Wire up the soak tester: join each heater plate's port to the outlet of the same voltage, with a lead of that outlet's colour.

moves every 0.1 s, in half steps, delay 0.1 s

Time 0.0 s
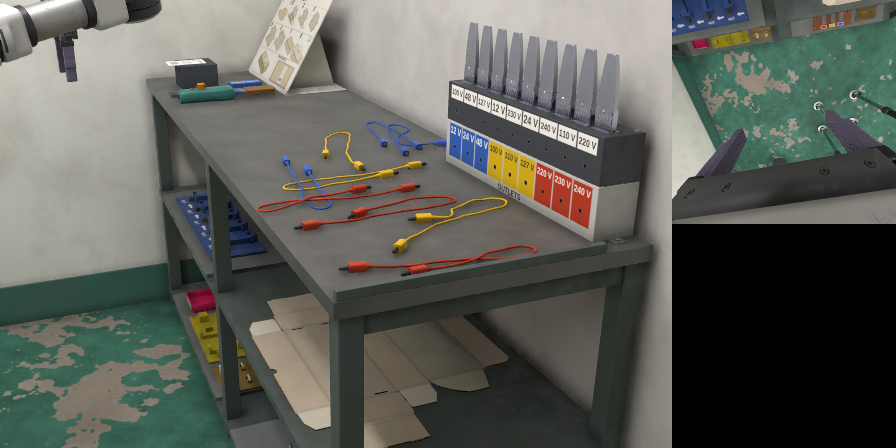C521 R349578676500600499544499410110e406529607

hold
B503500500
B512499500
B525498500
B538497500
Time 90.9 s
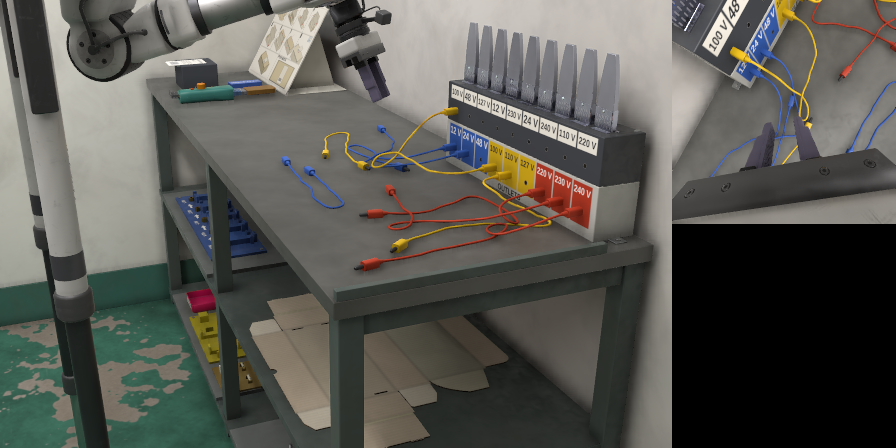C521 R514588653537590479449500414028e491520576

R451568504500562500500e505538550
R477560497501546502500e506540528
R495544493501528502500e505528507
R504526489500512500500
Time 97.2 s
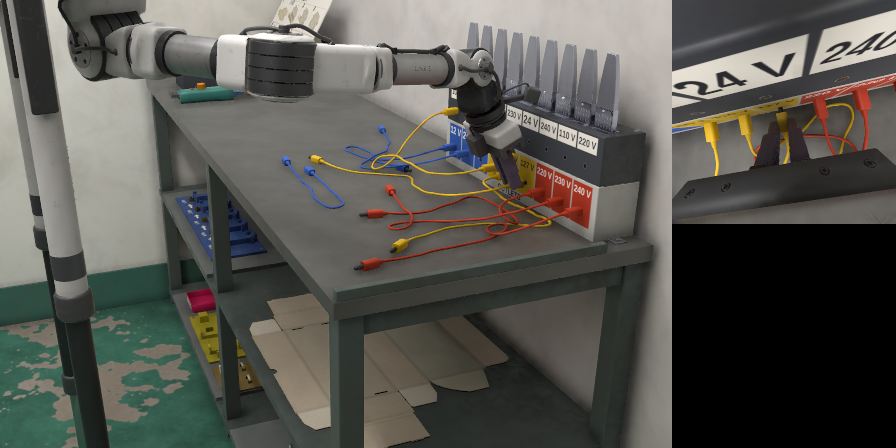C521 R572611589539590517537501407013e478546524

hold
R508500503
R511500504
R516500506
R522500510
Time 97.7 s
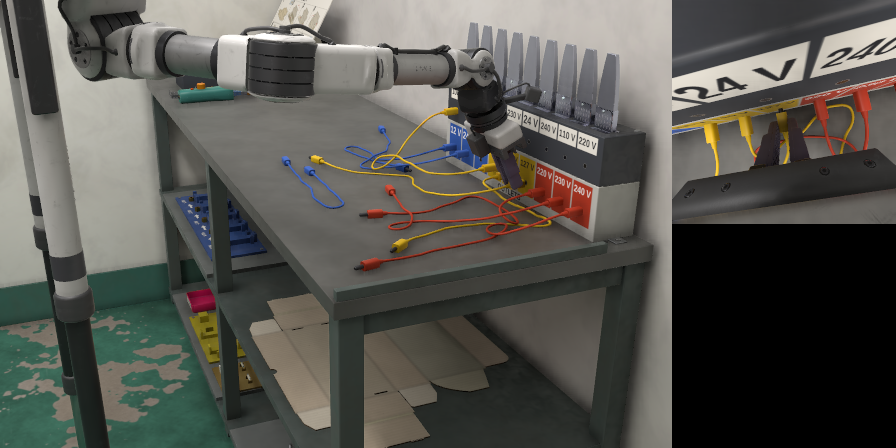C521 R573611589539591517537501407013e479546524

R526500510
R529498511
R526498510
hold
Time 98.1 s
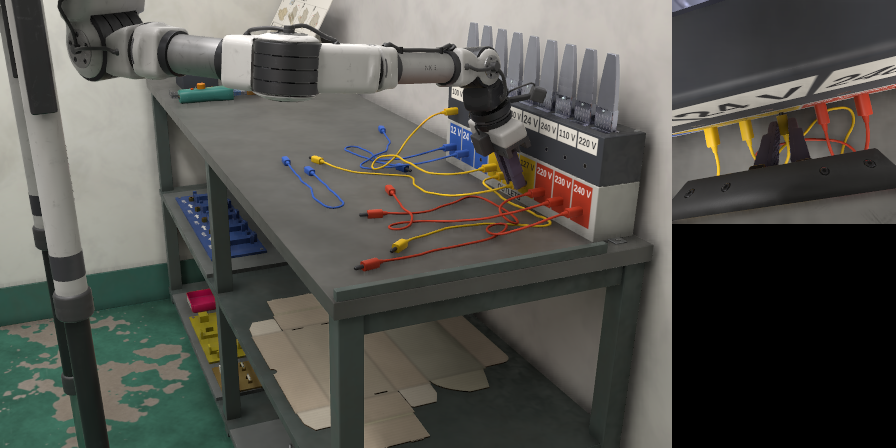C521 R575611589537591516537501407013e480547527

hold
hold
hold
hold
R508500503
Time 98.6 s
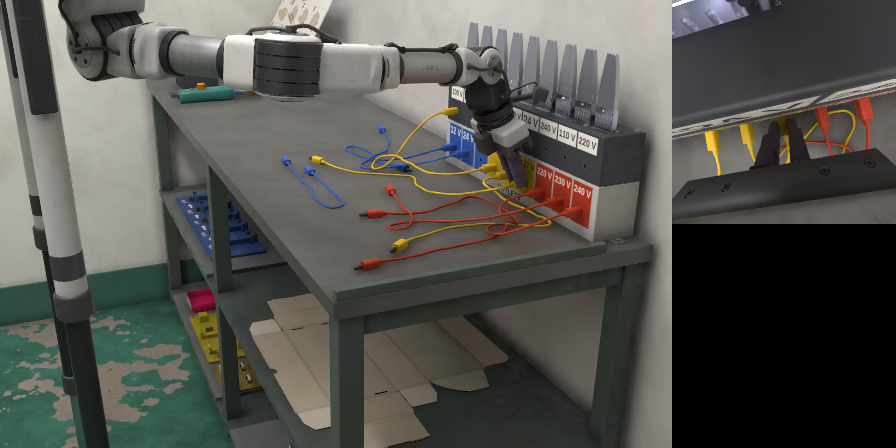C521 R575611590537591516537501407013e481547527

R500500500
R497500499
hold
hold
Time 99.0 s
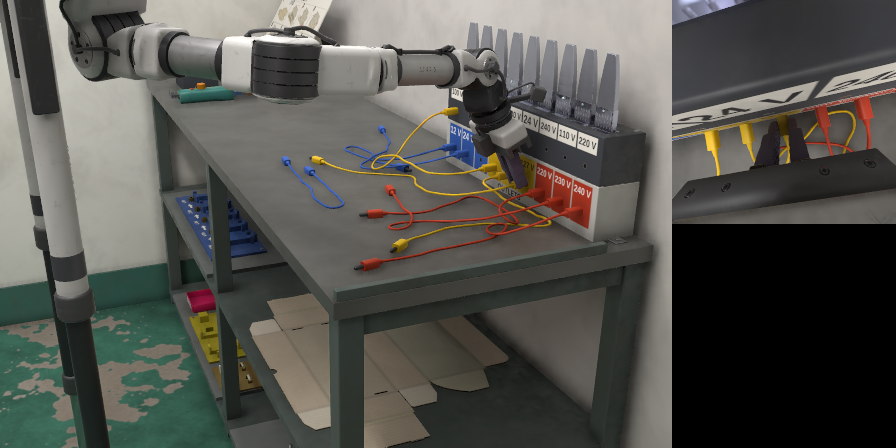C521 R575611590540590517537501407013e480547526

R498500501500500500515
hold
hold
hold
R497498499
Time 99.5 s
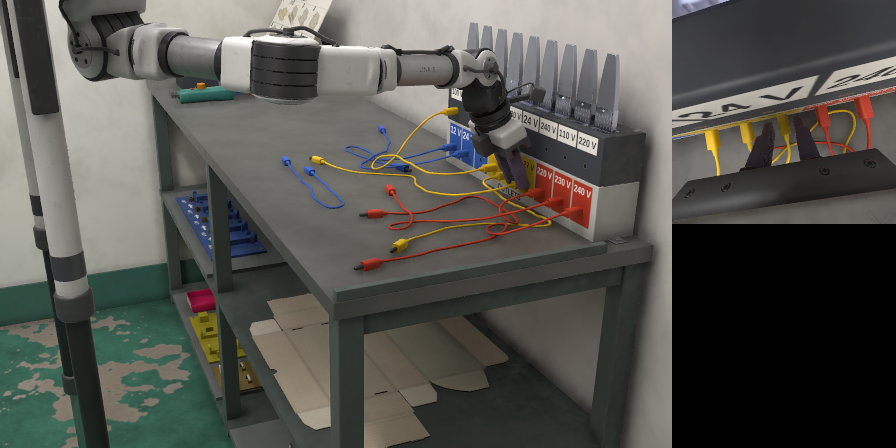C521 R575611590540590517537501407028e480547526

R489484496
R477470493500496500500
R458462494500480500500
R438464499500462500500
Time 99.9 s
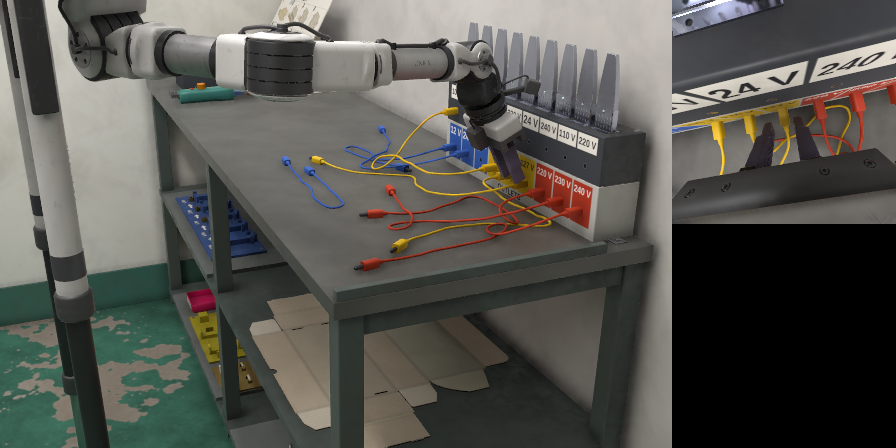C521 R571607589540590518540501408028e478546523

R420474507498444501500
R406488515498432501500
R400496522500426500500e463504460
R399502523501424502500e468504468
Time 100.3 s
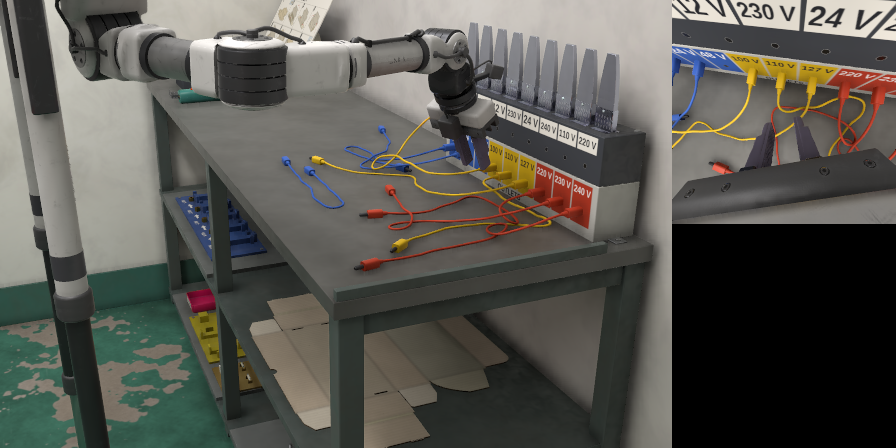C521 R553602591529590532575500433028e470546513

R399502523499424503500e478516479
R399504524499424503500e482522484
R406502524498426501500e490518491
R417508521499432503500e497522499
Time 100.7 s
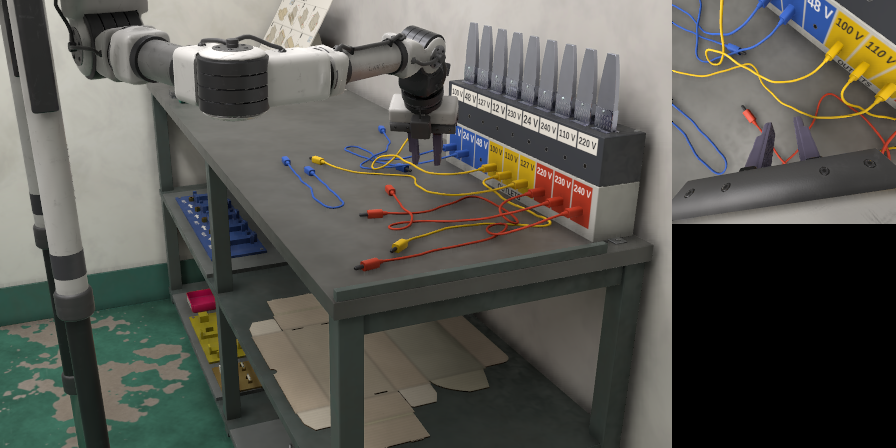C521 R532602596507590542599500483028e464548507

R442514521501446502500e504518505
R463522521501462502500
R481522517498480501500
R495514513
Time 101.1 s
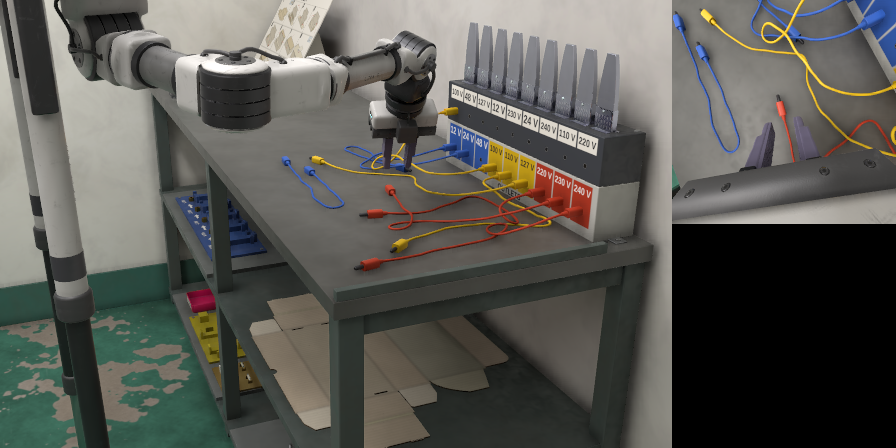C521 R521606600492590542598501518028e464552508

R499506507
R501502502
hold
hold
R496528511501498502500
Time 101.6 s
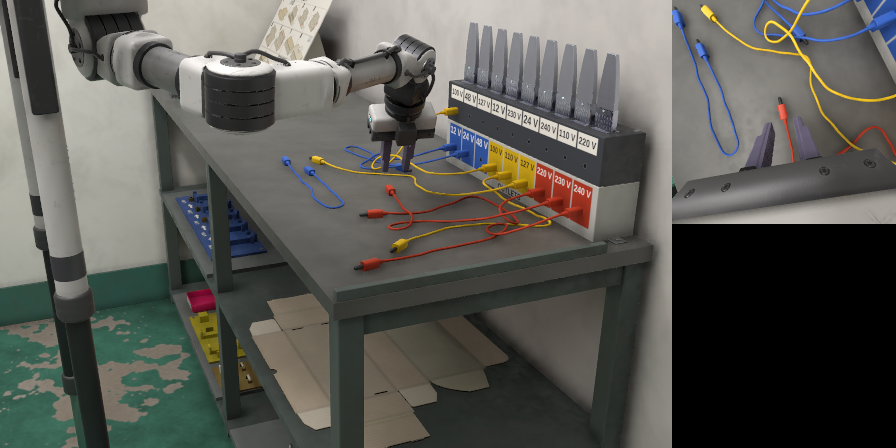C521 R521607601491591541598501519028e466553509

R492554521503494501500
R493560525e507528512
R494550522500498500500
R496532515
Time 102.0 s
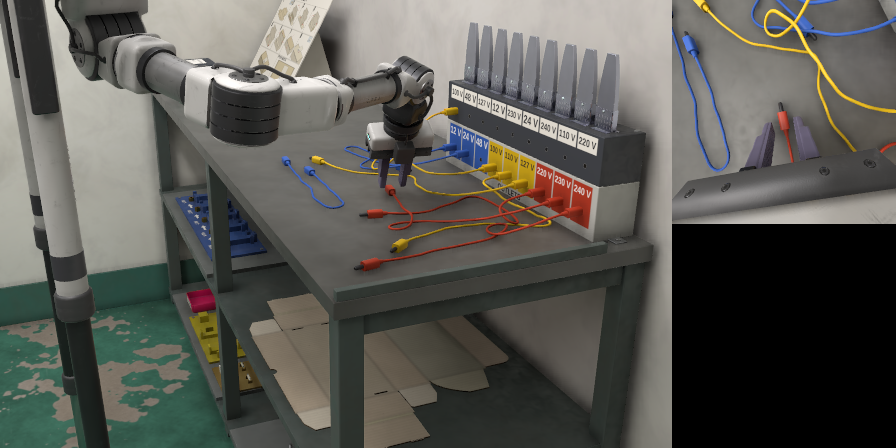C521 R519617606490590542597501522028e467558511

R499518507
hold
hold
R500504500
R500504500500500500473
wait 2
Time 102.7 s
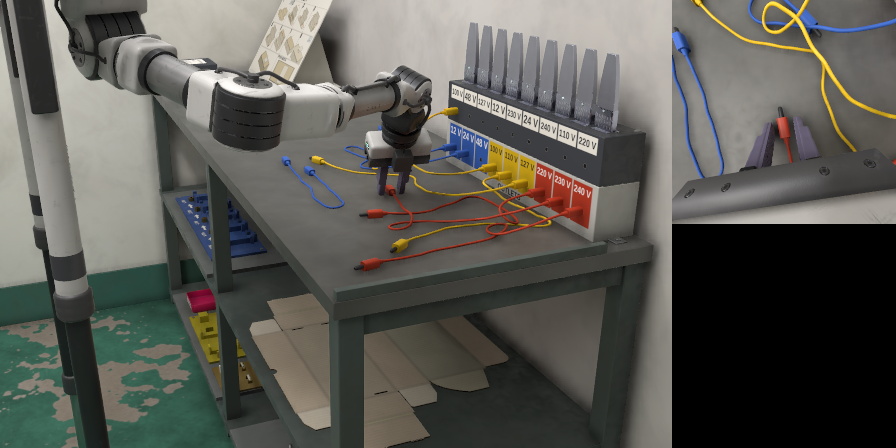C521 R519620607490590542597501522028e468560512

hold
hold
hold
hold
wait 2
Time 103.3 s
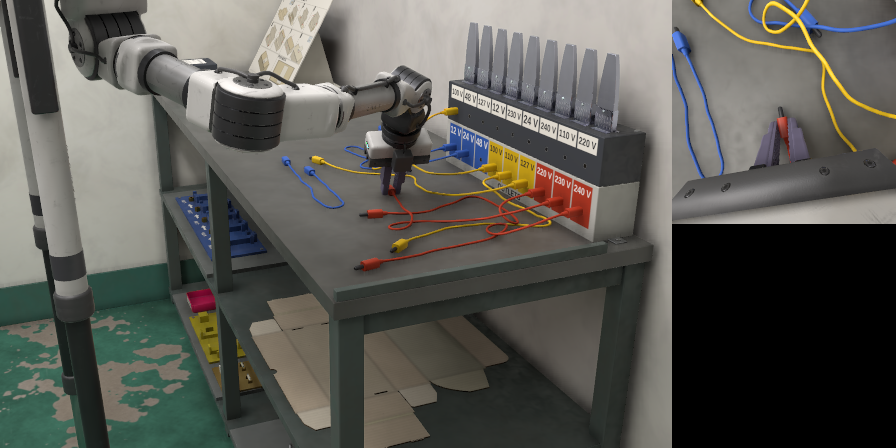C521 R519620607490590542597501523013e468560512

hold
R500484496
R498462490500502500500
R501436482500520500500e483464477
R509420476500540500500e476450469
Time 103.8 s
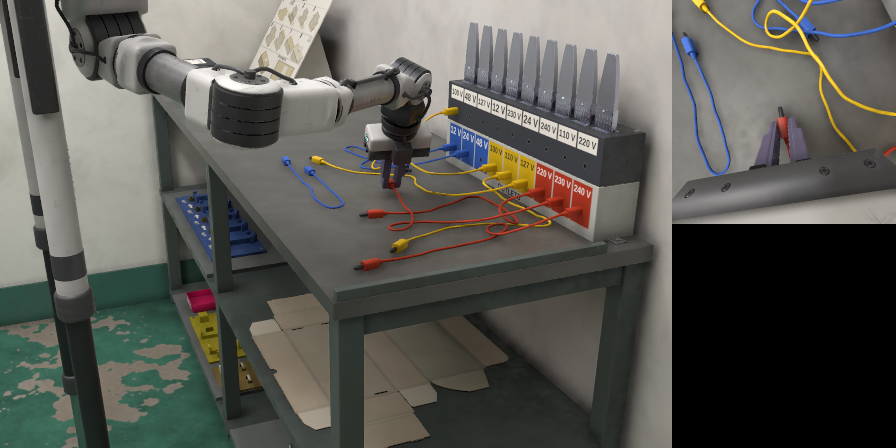C521 R519615606491590542598501520013e467559511

R534418472500558500500e477444473
R559428470500568500500e486444484
R579442472500574500500e499452498
R593452479502576499500e511456510
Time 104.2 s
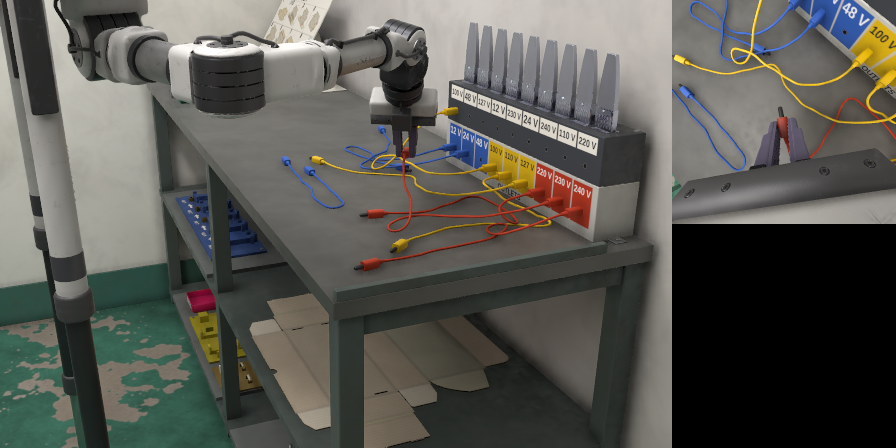C521 R528599599510590541597501475013e463547506

R601460486502576499500e527456527
R603468492500576500500e537456540
R598482501499574498500e544462551
R590494506501570497500e543472553
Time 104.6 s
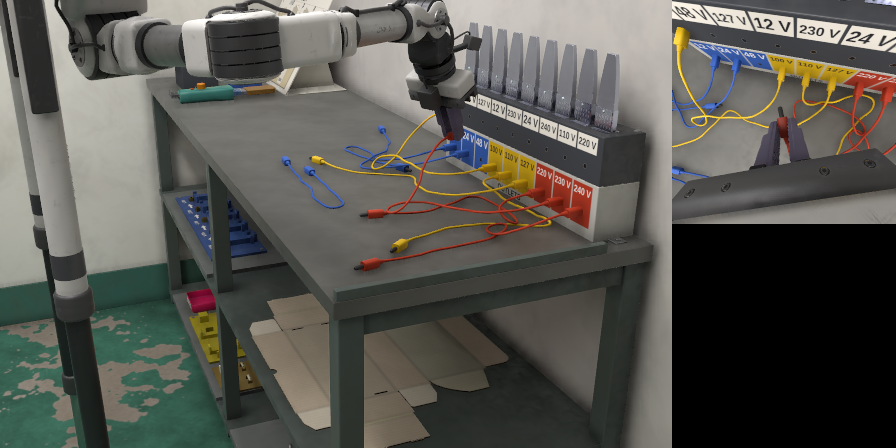C521 R550591596530590530569501427013e468538512

R570508511501554497500e540482552
R549520513500538500500
R534518513500520500500
R524508509
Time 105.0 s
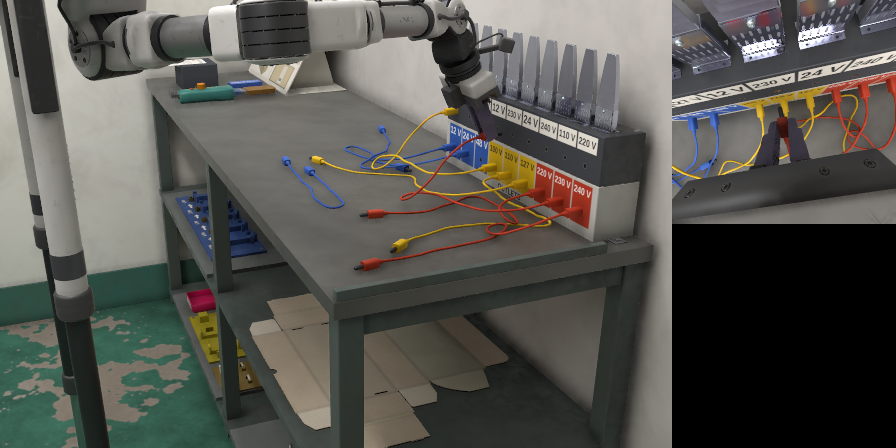C521 R563593599539590517538501408013e477534522

R515502504
R508500503
hold
hold
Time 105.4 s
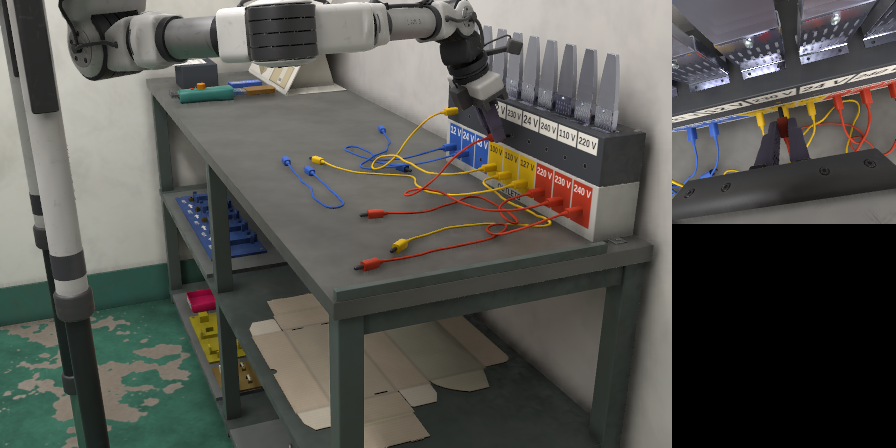C521 R566593600540590517538501407013e479535526

hold
hold
R503500503
R507500506
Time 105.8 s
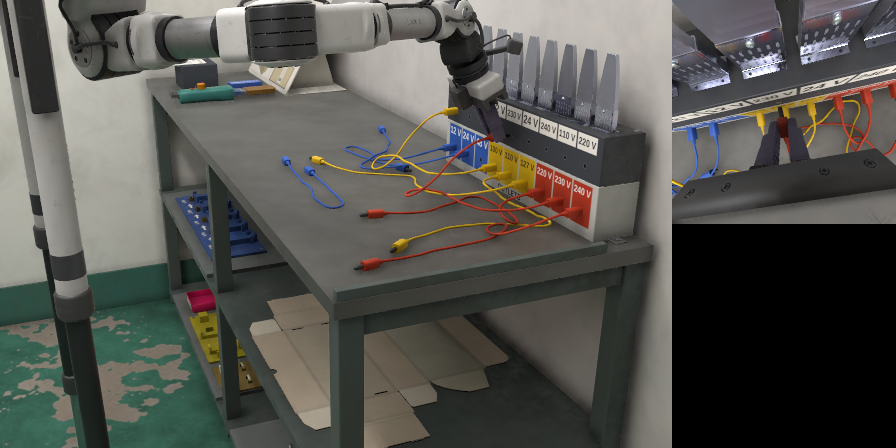C521 R566593600540590517538501407013e479535526

R511500506
R513500505
R515500504
R517500508
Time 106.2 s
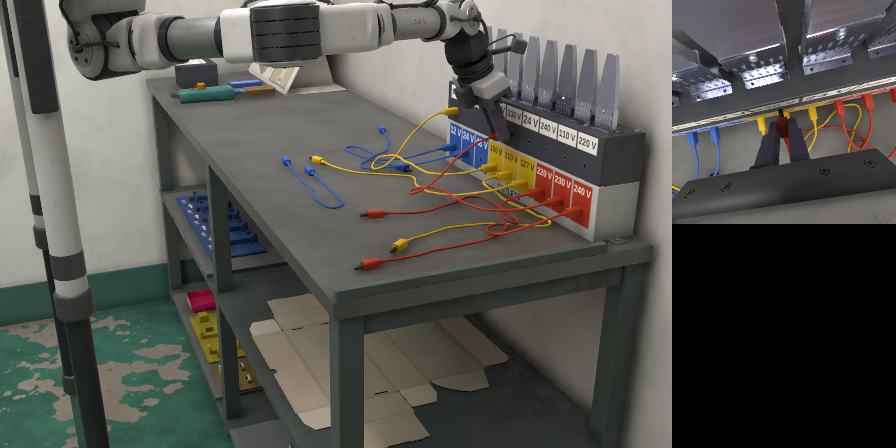C521 R569593601540590517538501407013e480535527

R520500511
R522500510
R525502511501500497500e511496519
R525502513e506496515
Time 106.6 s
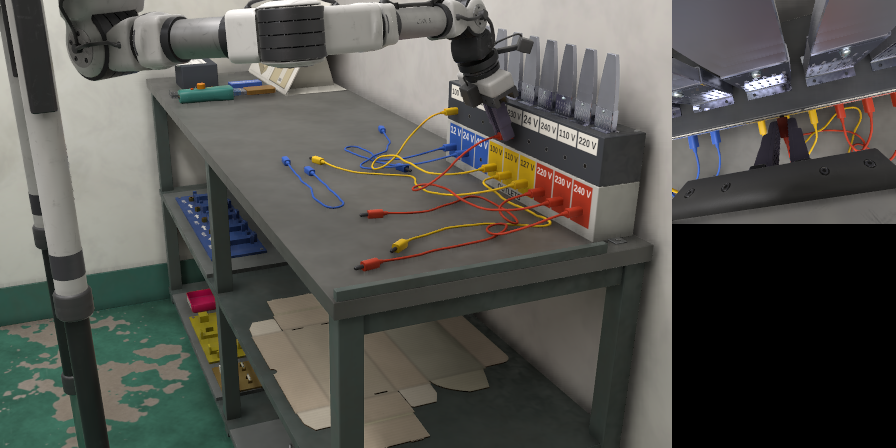C521 R571593602538591516537501407013e482536530

R522502510
hold
hold
R509502505
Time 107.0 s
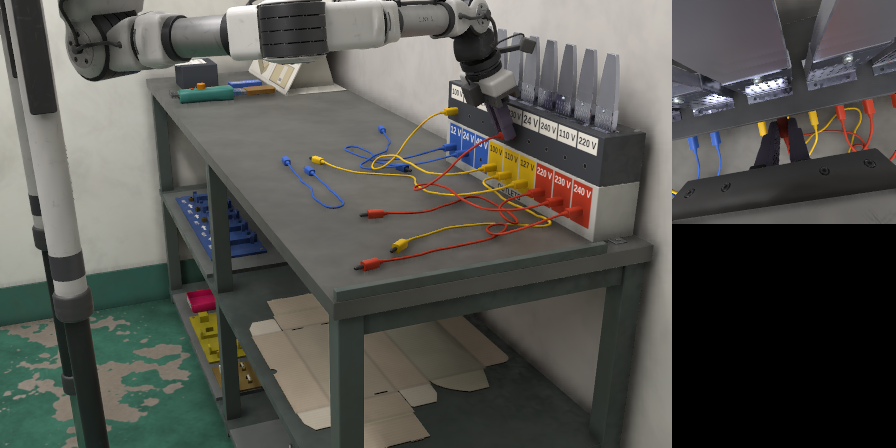C521 R571593602537592515537500407013e483535532

R498502501
hold
R498500501
hold
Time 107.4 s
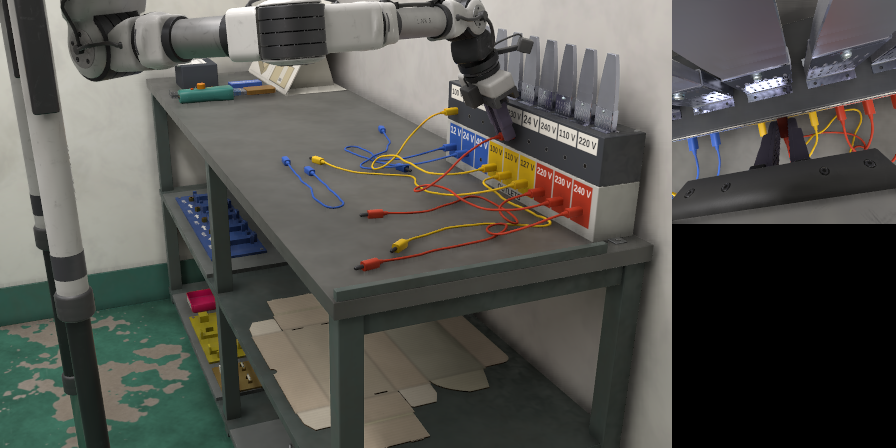C521 R571593602540590516537500407013e482535530

R498500501
hold
R498500501500500500515
hold
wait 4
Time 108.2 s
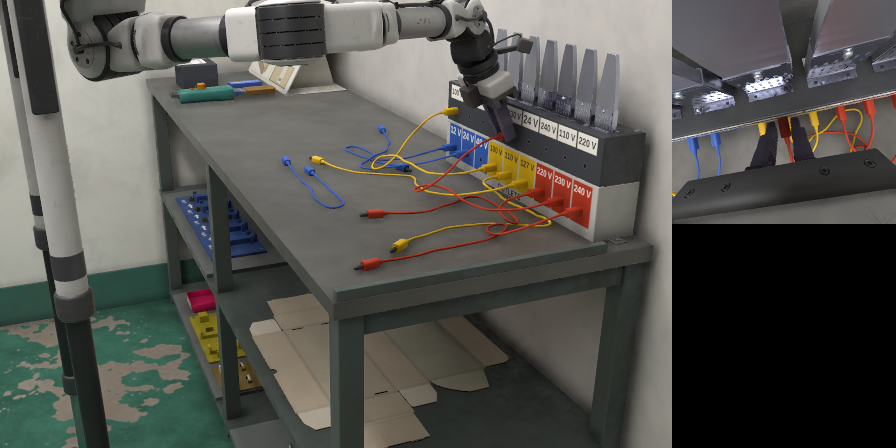C521 R571593602540590516537500407027e482535530

R499498498
R492488497
R486476493500504500500
R478466485500518500500
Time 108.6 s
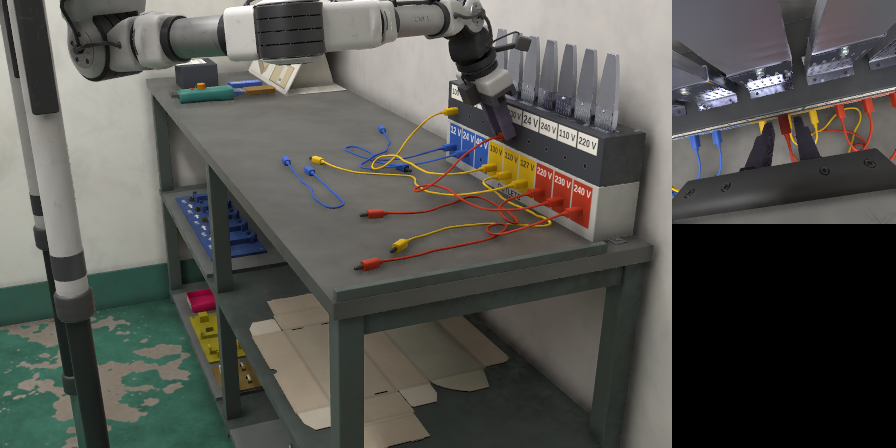C521 R570592601540590516537500407028e481535529

R469462479500536500500e483458486
R458470464500556500500e480452485
R452482449500568500500e477454482
R448496442500572500500e478462484
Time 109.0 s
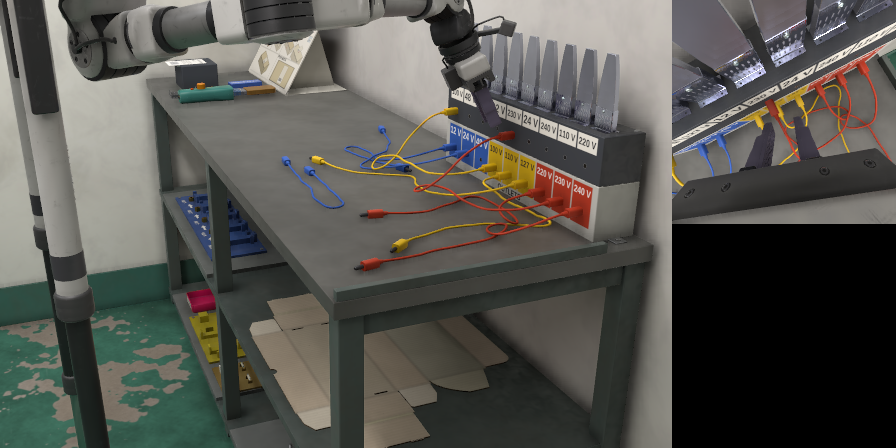C521 R562585595543590503506500400028e478527526

R449506437500574500500e481470486
R450512435501576502500e484478489
R451514434501576502500e490488491
R451520434500574500500e493494494
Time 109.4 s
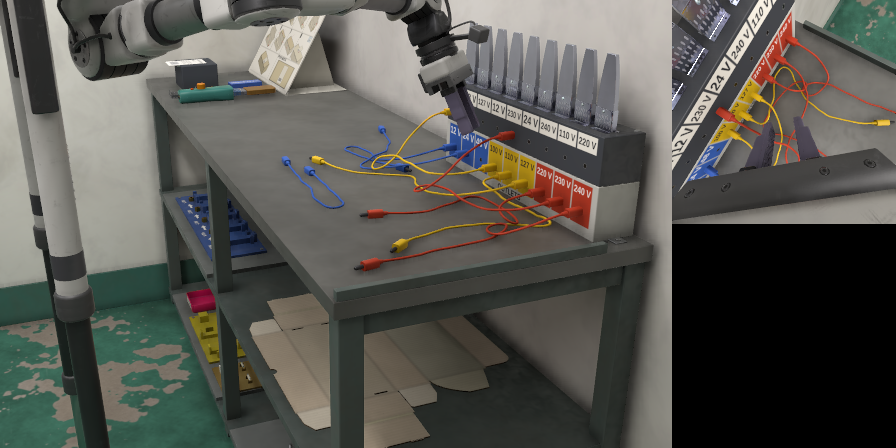C521 R551586582538590480453500412028e474520523

R452522436500574500500e492496491
R452524436501574502500e494502492
R452526436501574502500e493506488
R453528438500574500500e492508486
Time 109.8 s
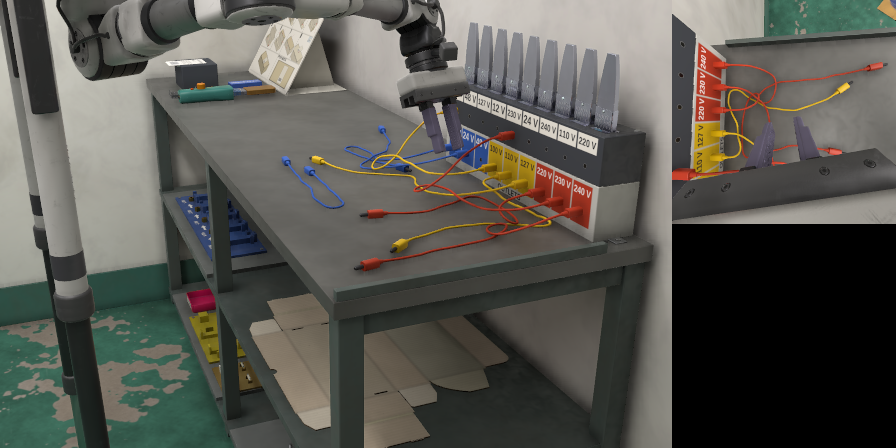C521 R540591567521590463413500450028e472519521

R453530438500574500500e490514482
R456532439501574502500e488520477
R456532440501574502500e488522477
R462534449500572500500e489522479
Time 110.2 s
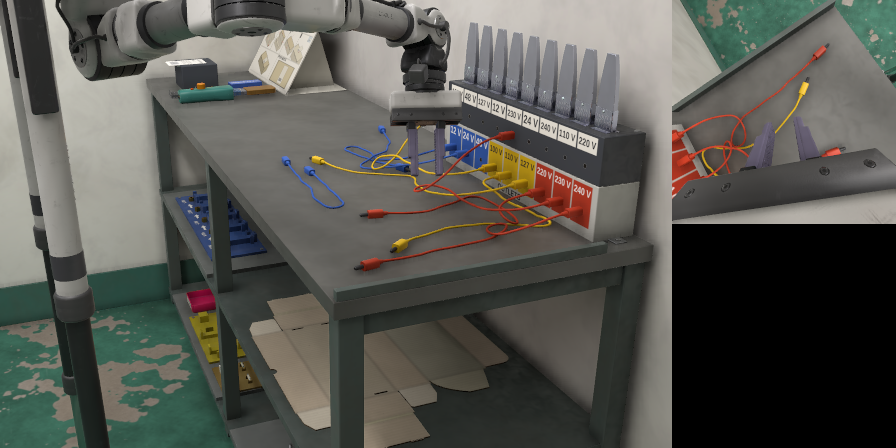C521 R530597554498591458400499503028e469522517

R469534459500566500500e493526484
R479534472500550500500e498524490
R488530483500534500500
R493522488500518500500
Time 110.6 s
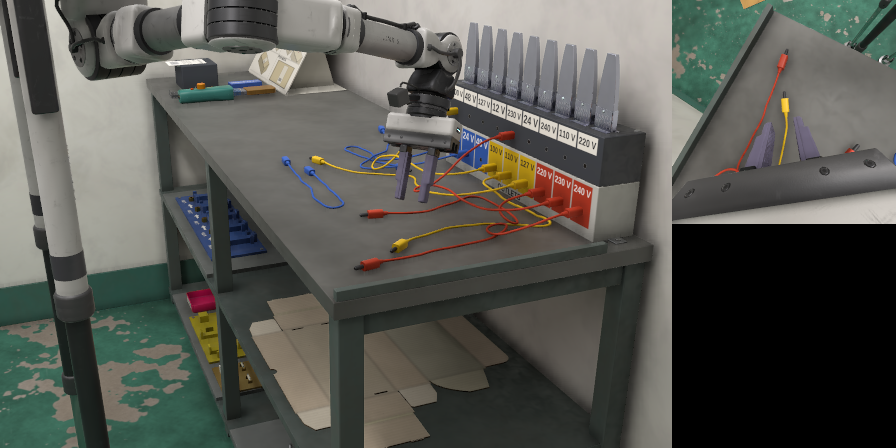C521 R524604546480590462411500545028e468528513

R493516490
hold
R499502498
hold
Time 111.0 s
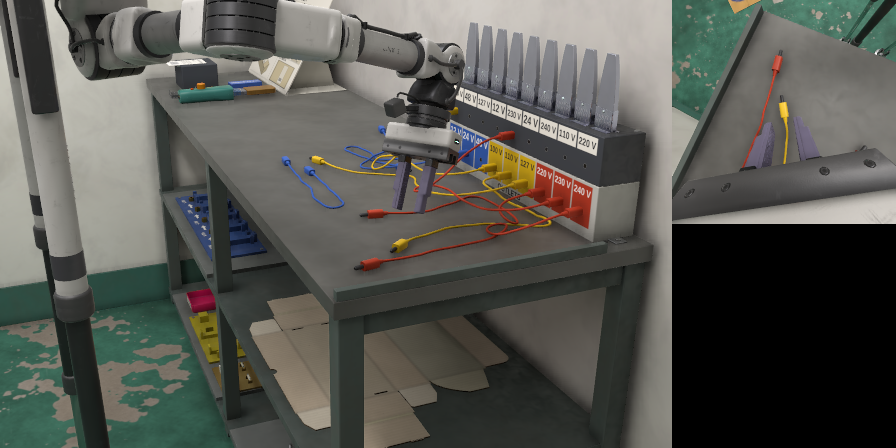C521 R523607545478590463413499550028e467530512

hold
R497516493502504499500
R492532486502508499500
R489544481500508500500
R489546481500506500500
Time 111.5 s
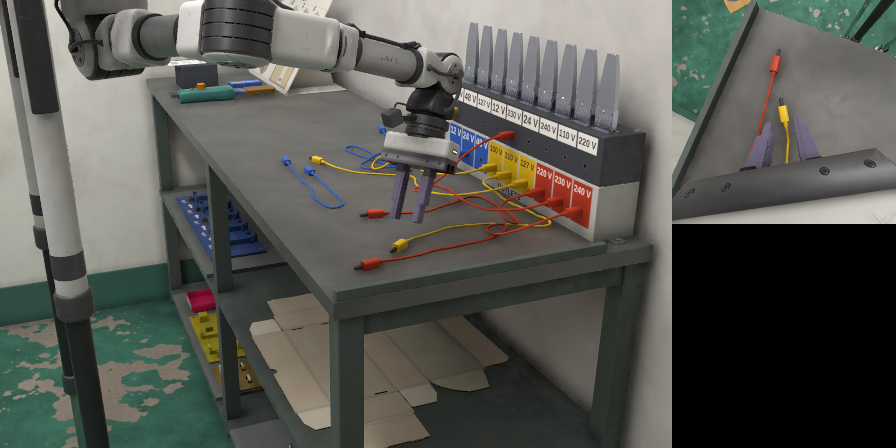C521 R522612543477591465415499553028e466532511

R490540482500504500500
R492530486500504500500e496506495
R494520492e497500497
R496512495e496506495
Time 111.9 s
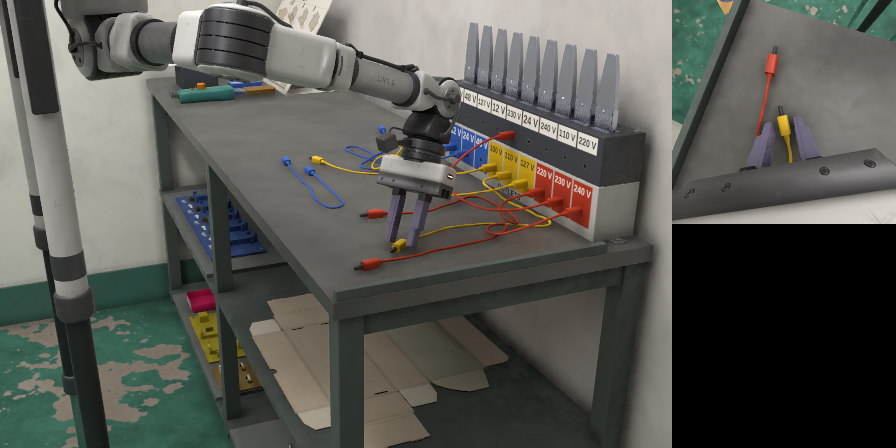C521 R520620539476591465417499556028e465536509

Re499506498
R500504500
R500504500500500500472
hold
hold
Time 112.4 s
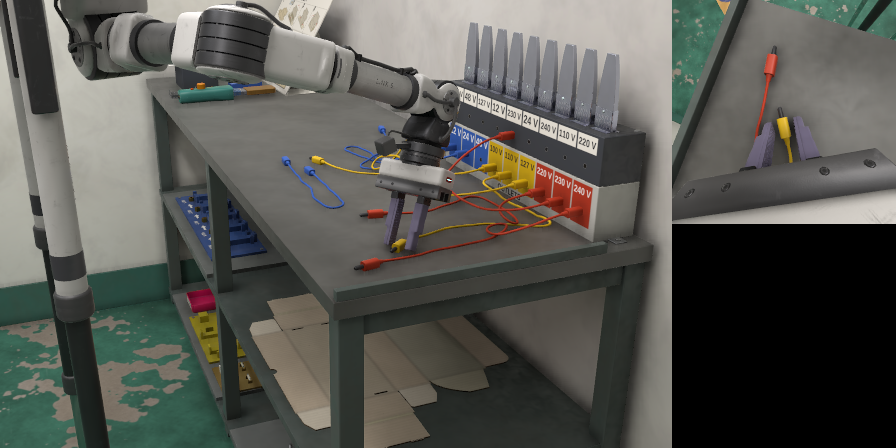C521 R520620539476591465417499556028e465537509

hold
hold
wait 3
R501492502
R503476503500496500500
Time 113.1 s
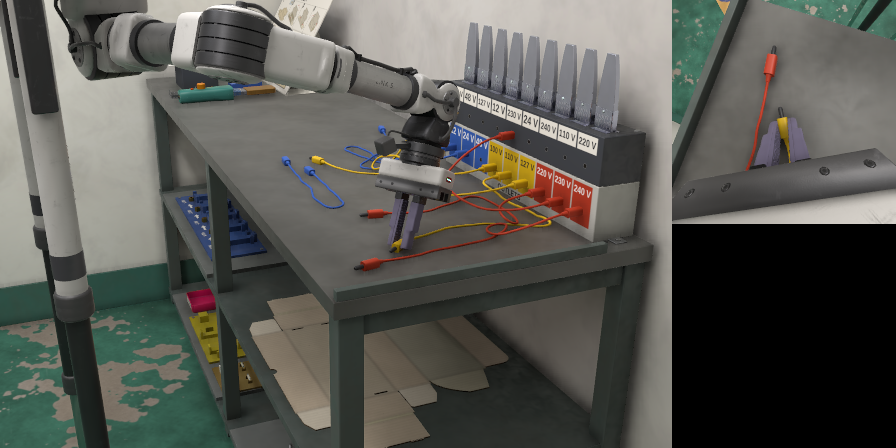C521 R520620539476591465417499556013e465537509

R505460507500480500500
R508450509500460500500
R520442515498442501500e496454506
R530440519498432501500e494450507
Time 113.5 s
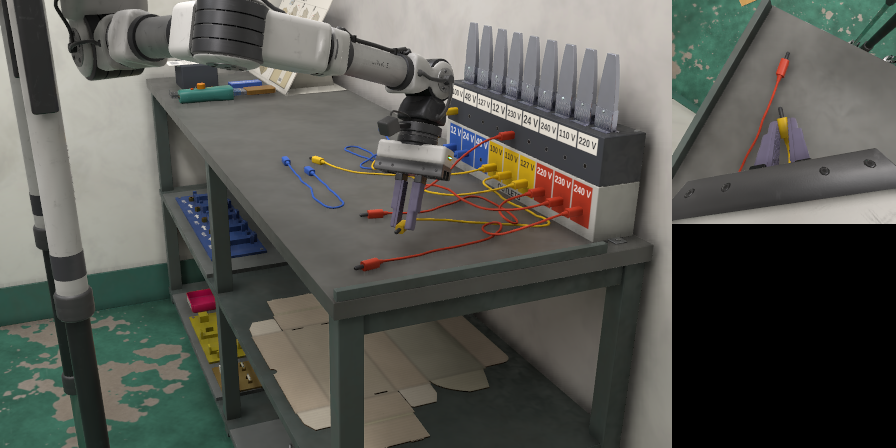C521 R521611541484591461407499537013e464532508

R544446525500426500500e498460510
R558456527499424498500e500472509
R567468528499424498500e504482509
R569474529500424500500e503488507
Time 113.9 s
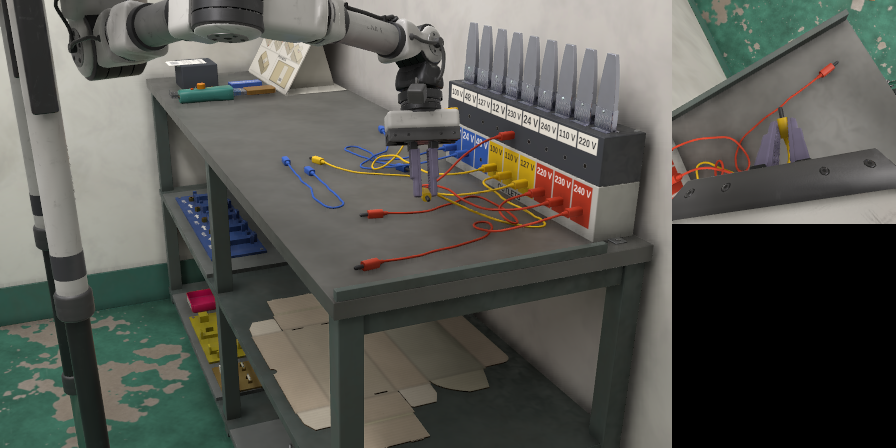C521 R532600546507591458401500483013e463524511

R570478526500424500500e502494504
R570478526499424498500
R572478525499424498500
R572480525500424500500e502508499
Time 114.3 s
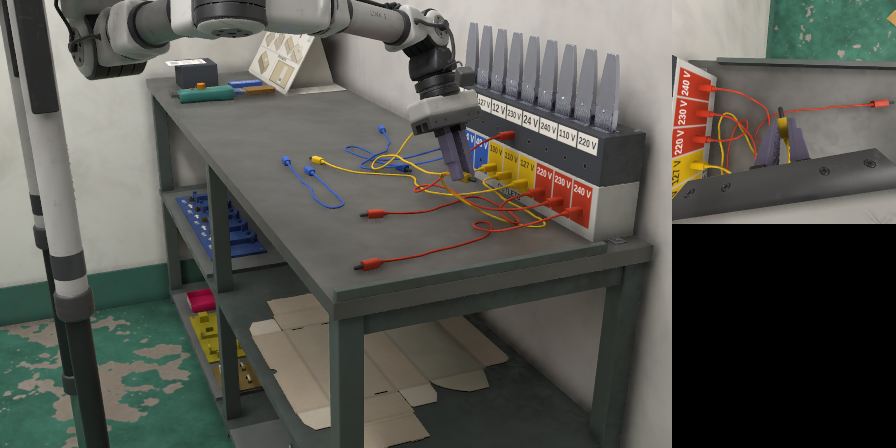C521 R547596552529590469426500432013e464522512

R572478525500424500500e502508499
R571476528499424498500e507516501
R570482526499424498500e512528503
R568488525500424500500e518538507
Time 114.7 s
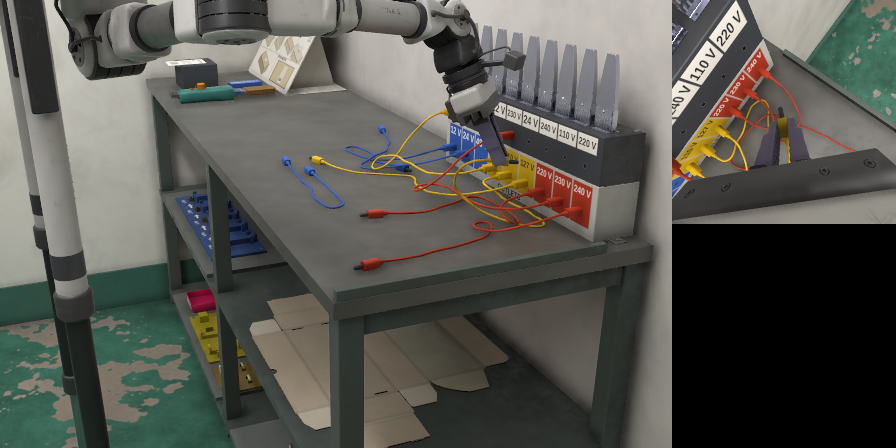C521 R563591557541591489474500403013e465525512

R562498523500426500500e520540511
R552506519499432498500e521542513
R539514514499446498500e519538514
R529518511499462498500
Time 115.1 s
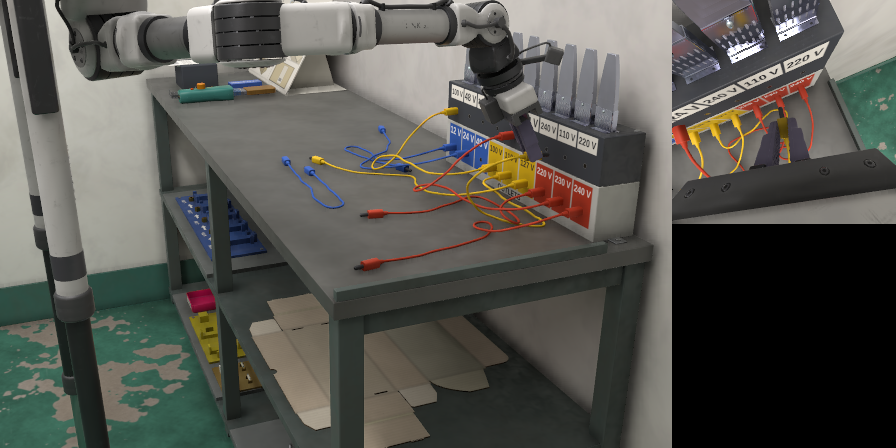C521 R576591562541590511525501403013e470533514

R522514510500480500500
R519506509
R514500507
R508500503
